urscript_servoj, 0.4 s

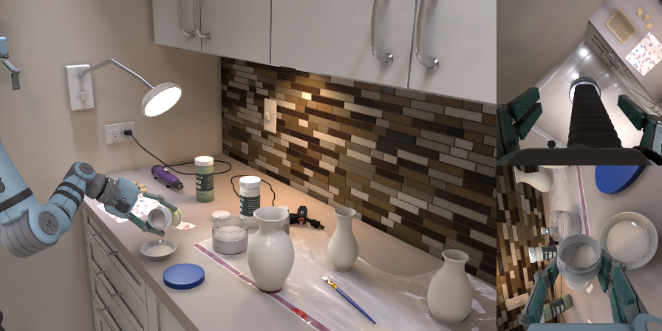R joints -8 28 112 -24 -80 -23, 364 -486 86, 41 -72 -56, -32 46 -83, 58. L joints 99 -14 16 2 -115 15, 538 85 367, 0 0 -100, 0 -100 0, 120. Torso joints 494. Camera -746 -947 617, 93 20 -31, 21 -98 0
servoj([-0.1413, 0.4869, 1.9534, -0.4242, -1.4045, -0.4064]) # right
rq_move(132) # right
servoj([1.7238, -0.2421, 0.2834, 0.0402, -2.0056, 0.2566]) # left
rq_move(0) # left
set_torso([0.494])

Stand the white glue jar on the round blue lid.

servoj([-0.1511, 0.5082, 1.9552, -0.4049, -1.4038, -0.1716]) # right
rq_move(142) # right
servoj([1.7176, -0.2421, 0.2970, 0.0388, -2.0132, 0.2563]) # left
